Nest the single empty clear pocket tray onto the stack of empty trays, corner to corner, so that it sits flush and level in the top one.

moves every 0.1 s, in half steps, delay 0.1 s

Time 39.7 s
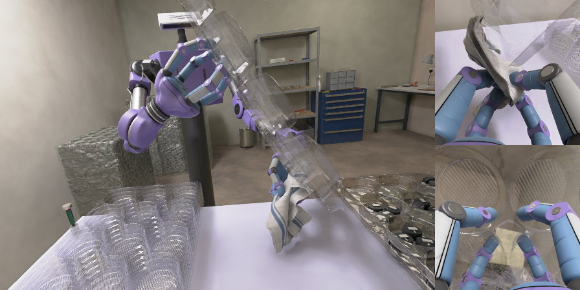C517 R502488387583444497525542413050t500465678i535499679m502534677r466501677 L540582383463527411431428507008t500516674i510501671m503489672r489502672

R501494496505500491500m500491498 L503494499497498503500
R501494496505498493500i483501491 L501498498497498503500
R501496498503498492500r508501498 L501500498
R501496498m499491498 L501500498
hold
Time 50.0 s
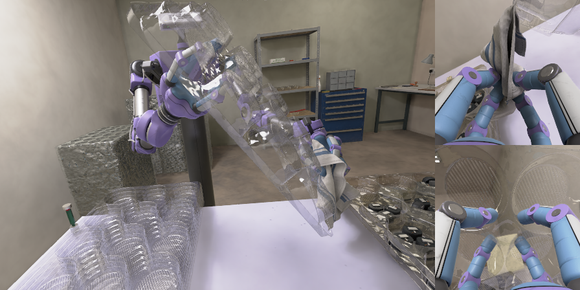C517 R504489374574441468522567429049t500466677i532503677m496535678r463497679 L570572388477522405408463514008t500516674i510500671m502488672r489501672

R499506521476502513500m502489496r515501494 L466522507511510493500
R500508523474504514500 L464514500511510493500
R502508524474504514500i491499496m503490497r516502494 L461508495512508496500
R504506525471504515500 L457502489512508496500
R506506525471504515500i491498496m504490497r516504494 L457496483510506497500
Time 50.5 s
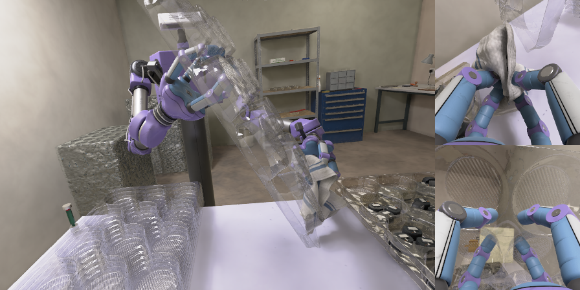C517 R504491380581446478511552415049t500466677i531503677m495534678r463497679 L561577389471533410408466517008t500516674i510500671m503488672r489501672

R506508525471504515500 L457490478510506497500
R507508528470504513500 L459484479509506499500
R507508528470502513500 L461480478509504499500
R507508528470502513500i490498495r515504493 L464476477508502501500
R508506526470504513500 L466470475508502501500
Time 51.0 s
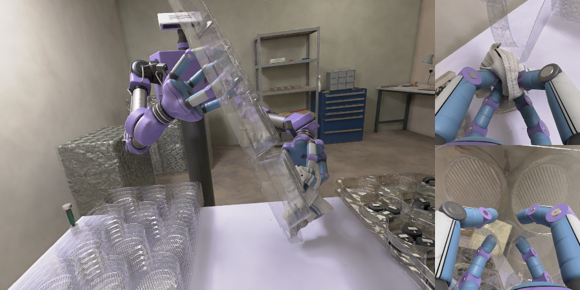C517 R506494387587453488502529404049t500466677i532502677m497535678r463498679 L550574383467541415408466519008t500516674i510500671m503488672r489501672

R508506526473504512500m504489496r515505493 L471468475508502501500
R508506524475504510500 L476468477506502500500
R507504522476502508500i490497495r515506494 L478466479506502502500
R508504520478502507500i490496496m505490497r515507494 L479468480506500502500
R507502517483502507500 L484470484504500501500
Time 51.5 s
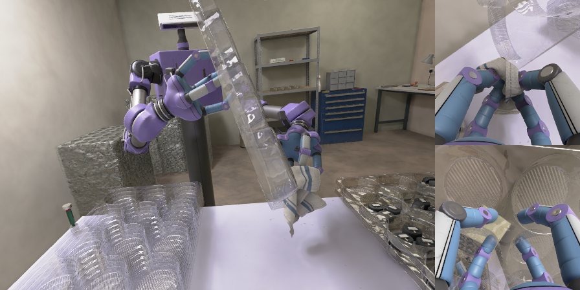C517 R508496394591460494497507400049t500466677i532502677m497535678r463498678 L542566377465545418409463518008t500516674i510500671m503488672r489501672

R504502512485502505500 L489476488502500501500
R502502507m505489496r516507493 L496486494
R501500503
R502498501496500501500 L500498500
R500498500
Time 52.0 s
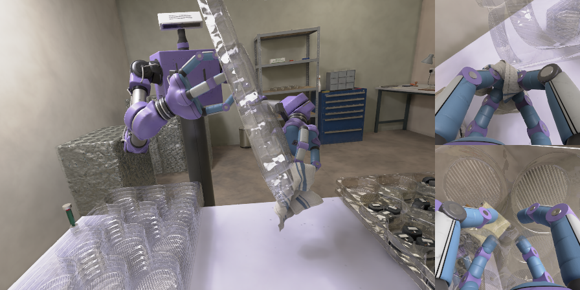C517 R509497397593462496496500400049t500466677i533501677m498535678r464499678 L541562375465546418409463517008t500516674i510500671m503488672r489501672

hold
Rt499506497i489496495r516508493
hold
hold
hold
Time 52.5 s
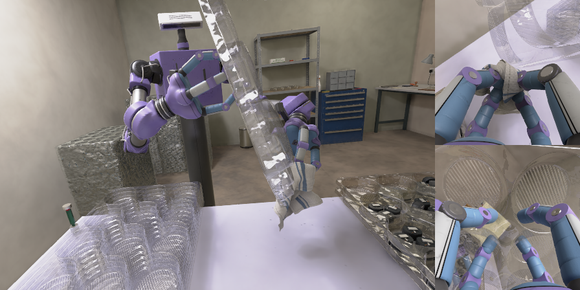C517 R509497396593463496496499400049t500466677i533501677m498535678r464499678 L541562375465546418409463517008t500516674i510500671m503488672r489501672

hold
Rt499506498i490495495m505489496r516508493
hold
hold
hold
hold
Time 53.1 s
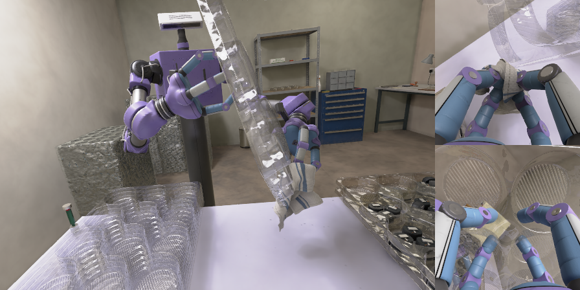C517 R509497396593463496496499400049t500466677i533501677m499534678r464499678 L541562375465546418409463517008t500516674i510500671m503488672r489501672

R501500504495498502500 L502500505501502498500
R497500508495496502500 L507498509500504494500
R496498511495494502500 L512498513499504491500
R495500515497494503500 L514500515500506489500
R494500517496492505500 L515500518498508487500
R493500521494490504500 L516498516499510485500
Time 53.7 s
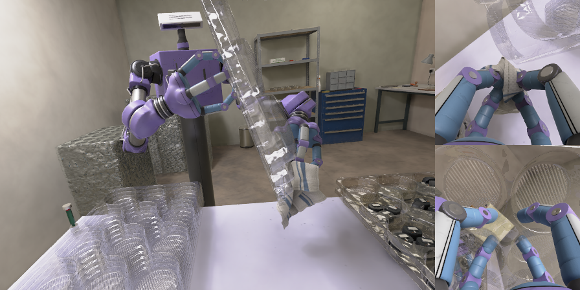C517 R508497399594465501500498400049t500466677i533500677m499534678r464500678 L543562378466549420407470521008t500516674i510500671m503488672r489501672

R493500521494490504500 L516500514500510483500
R492500523494490504500 L518500515500510483500
R492500523495490507500 L516504514500510483500
R492500523495490507500 L516504510500510481500
R490500522495490507500 L520504509502512482500
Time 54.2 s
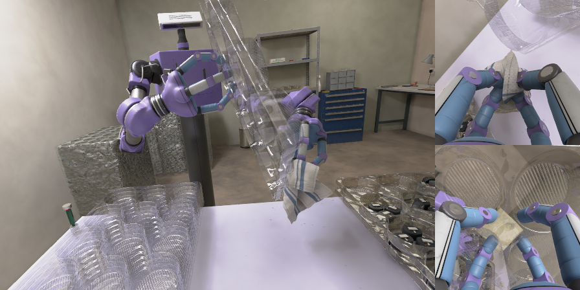C517 R506498406595470511510496401049t500466677i533500677m499534678r464500678 L548562382467554422406485530008t500516674i510500671m503488672r489501672

R490500522495490507500 L526502509502512482500
R492500523494490506500 L530502506502510484500
R493500521494490506500 L527504503502510484500
R493500519496492505500 L521506505503510486500
R494498517496494505500 L515506512503510486500
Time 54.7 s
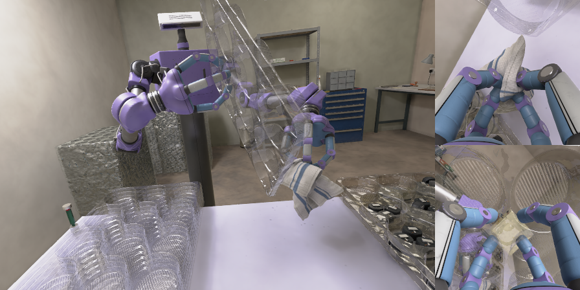C517 R503498412595476520520495402049t500466677i533500677m499535678r464500678 L554563383468560427408499539008t500516674i510500671m503488672r489501672

R495498515495494507500 L510506519502508488500
R495500513496494505500 L507506522501508490500
R496500511496496505500 L506506519503506492500
R497500509t499506498i490495497m505488496r517507493 L505504515502504494500
L504502508501502496500
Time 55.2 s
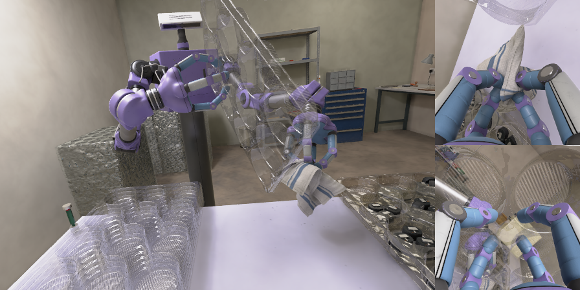C517 R502498416595480525525495403049t500466677i533500677m499535678r464500679 L557565388469564430411507546008t500516674i510500671m503488672r489501672

hold
hold
Rt499505498m505488495r516507492 L499500502
hold
hold
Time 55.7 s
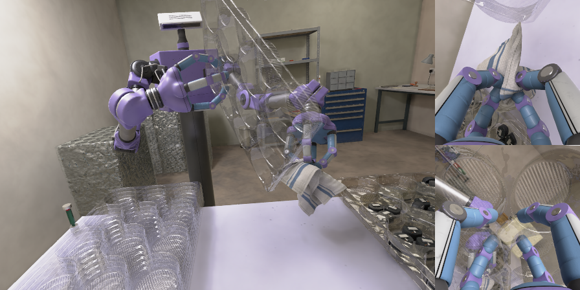C517 R502498416595480525525495403049t500466677i533500677m500535678r464500679 L557565389470565430412508546008t500516674i510500671m503488672r489501672

hold
hold
hold
Rt499505498i490496496r517506491
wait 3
R502496501497500501500 L504496501498506495500
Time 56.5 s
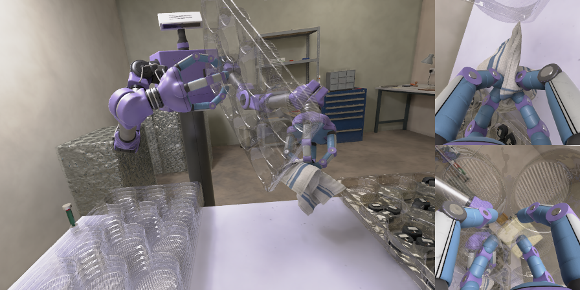C517 R502498416595480525525495403049t500466677i533500677m500535678r465500679 L557565389470565430412508546008t500516674i510500671m503488672r489501672

R506494500497498501500 L508494503496510488500
R513494500 L513492507496512486500
R515494501498498499500 L514492507497512484500
R516494503 L518488509495514483500
R518492502496498499500t499505498i491496496m504487494 L520488509496514482500
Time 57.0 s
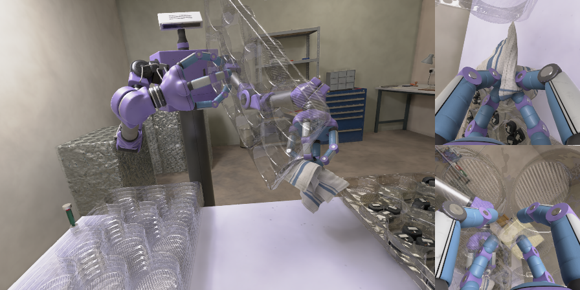C517 R505497416594479528527495404049t500466677i533500677m500535678r465500679 L559564390471566431418520554008t500516674i510500671m503488672r489501672

R520490503497498497500 L524488510496514482500
R521490501499496497500 L524486510496516482500
R522492504499496497500 L527486514495516479500
R525488502497496497500 L529484514495516479500
R525488502497496497500 L529486514497516480500
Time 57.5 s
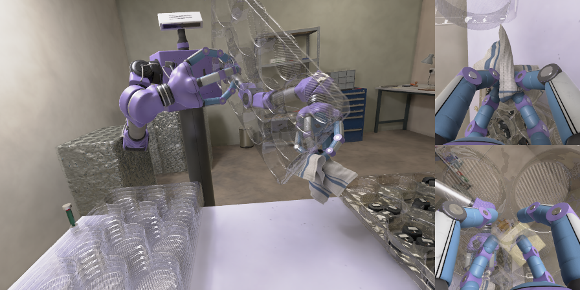C517 R510495417592477531531495405049t500466677i533500677m500534678r465500679 L566560393474568432432536563008t500516674i510500671m503488672r489501672

R527490503499496497500 L531482513497518478500
R527488503499496497500 L531482515495518477500
R527488503499496497500 L531482515495518477500
R527488503499496497500 L531484513497518478500
R527488503499496496500 L531482513497520478500
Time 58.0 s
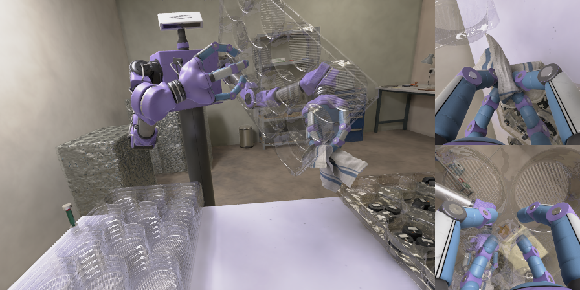C517 R518492418590474536536495407049t500466677i533500677m500534678r465500678 L575556397477571433452551571008t500516674i510500671m503488672r489501672

R528488504498496495500t499505498i491497497m504488495r517505491 L531482515495522477500
R527488503497496497500 L531482515495522477500
R524488504497494497500 L528484512497522480500
R524490504499496497500 L526486511497522480500
R525490502499496497500 L524486510495524479500
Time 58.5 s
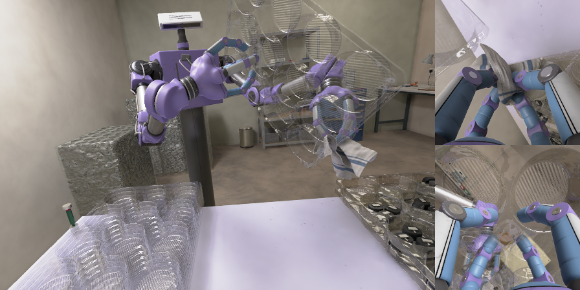C517 R524489419587471540541494409049t500466677i534500677m500534678r465500678 L582551401479573435479561576008t500516674i510500671m503488672r489501672

R522490504499496496500 L524484510495524477500
R520490503 L522486510497524478500
R518492502497498497500 L518490509497526480500
R515492501497498497500 L514490507494526481500
R513494500497498497500 L513492507494526481500
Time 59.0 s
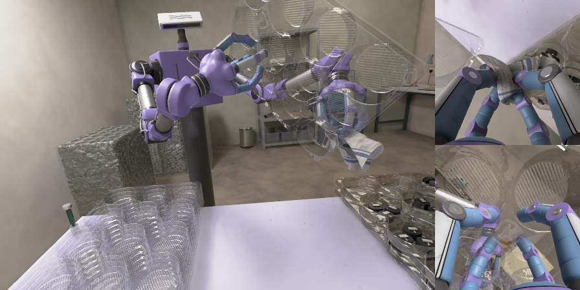C517 R530487420584468543544494410049t500466677i534500677m500534678r465500678 L588548403479575437509566575008t500516674i510500671m503488672r489501672

R510494501 L511492506495526479500
R508496501498500499500 L508494503497524478500
R504496501498500499500 L502496501497524478500
R500498500 L498498499497524478500
L498500499498522476500
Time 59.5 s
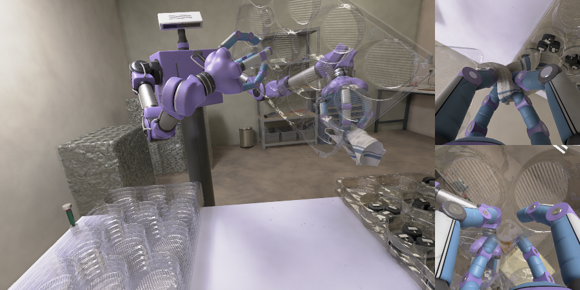C517 R532486420583467544545494411049t500466677i534500677m500534678r465500678 L590547404479576439539564566008t500516674i510500671m503488672r489501672

L496500499498522476500
L496498499497524478500
L496500499497524478500
L496500499497522478500
L496500499498522480500
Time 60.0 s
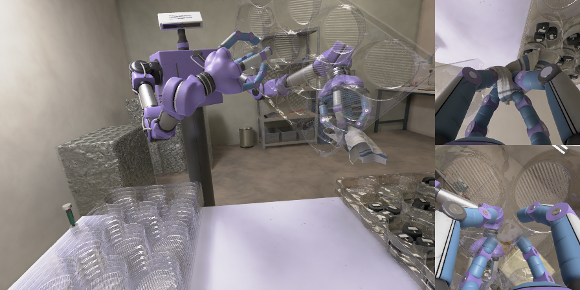C517 R532486420583467544545494411049t500466677i533500677m500534678r465500678 L589547404483579441565554553008t500516674i510500671m503488672r489501672

L498498499500522481500
L498498499498520480500
L496498499498520480500
L498500499500520481500m497528479
L499498497500520483500
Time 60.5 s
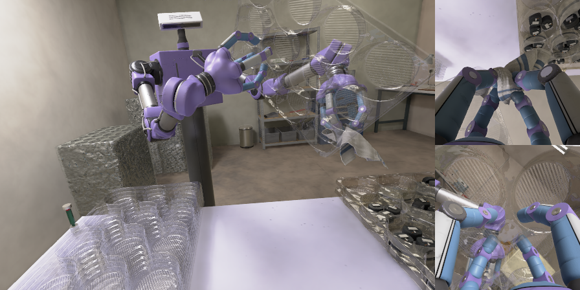C517 R532486420583467544545495411049t500466677i533500677m499534678r465499678 L589547403486581444583541538008t500516674i510500671m503488672r489501672

L498500499499518485500
L498500499501518485500
L498500499501518485500
L496498499500516487500
L497500501500514489500
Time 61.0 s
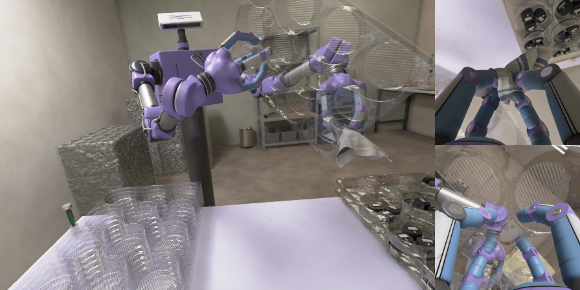C517 R532486420583466544545495411049t500466677i533500677m499534678r465499678 L588547403488583446593528523008t500516674i510500671m503488672r489501672

L500500500501508492500
L500500500
hold
hold
hold
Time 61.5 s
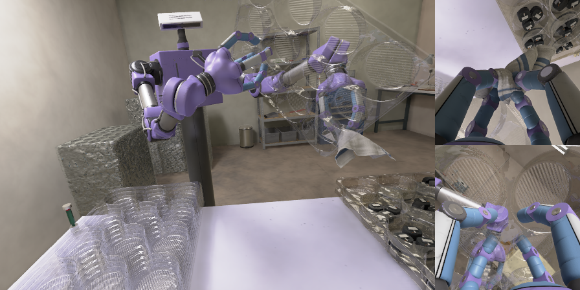C517 R532486420583467544545495411049t500466677i533500677m499534678r465499678 L588547403489584447595524519008t500516674i510500671m503488672r489501672

hold
Rt499506498i492496497r517507492
hold
L502500501501498496500
L502500501503496491500
L502500501503492486500
L502502501503490484500
L502504501506490483500
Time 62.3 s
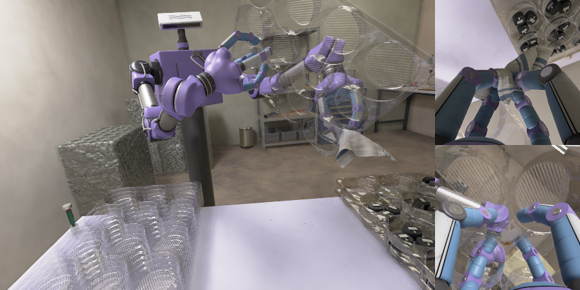C517 R532486420583466544545495411049t500466678i533500677m499534678r464499678 L589547403499586448596516524008t500516674i510500671m503488672r489501672

L504500499507490481500
L504500499507490479500
L504502499507488481500
L504502501507490481500
L502502501507490481500i475500481
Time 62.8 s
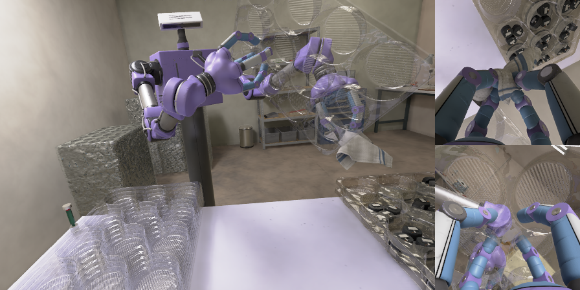C517 R532486420583466544545494411049t500466678i533500677m499534678r464499679 L590547403518587454594498534008t500516674i510500671m503488672r489501672

L502502501505492485500
Rt499506498i493496498m506488495 L503502499505494487500
L504502501
L500500500501498496500
hold
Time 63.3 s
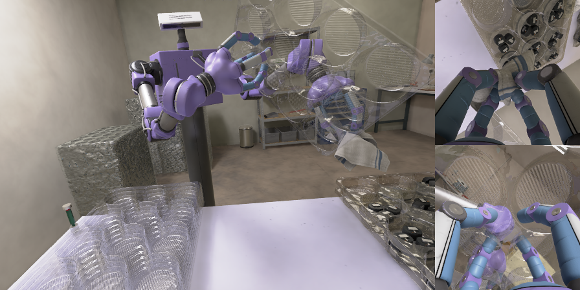C517 R532486420583466544545495411049t500466678i533500677m499534678r464499679 L591548404528587458592489538008t500516674i510500671m503488672r489501672

hold
hold
hold
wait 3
Rt499506498i493495498m507488495 L502500501502500494500
L501500503505500491500
